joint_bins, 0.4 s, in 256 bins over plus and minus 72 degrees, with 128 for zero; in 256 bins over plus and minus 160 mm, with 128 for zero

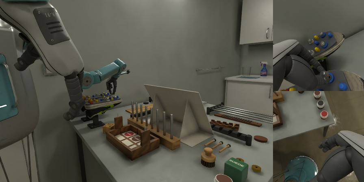R joints 84 18 -69 84 -84 95 -114, 412 -6 378, -72 23 -65, 69 19 -70, 96, tips 15 -12 123, 21 106 124, 4 106 125. L joints 8 45 65 66 -26 -110 85, 64 764 205, 0 0 -100, 97 -22 0, 4, tips 17 -33 124, 16 -59 126, 7 -45 62. Torso joints 432. Base. Camera 658 -192 416, -38 91 -18, 92 38 -4

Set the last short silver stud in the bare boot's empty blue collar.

128 128 128 128 128 128 128 255 128 128 128 128 128 128 128 128 128 128 127 128 126 128 131 130 0 128 128 128 128 128 128 128 128 128 128 128 128 128
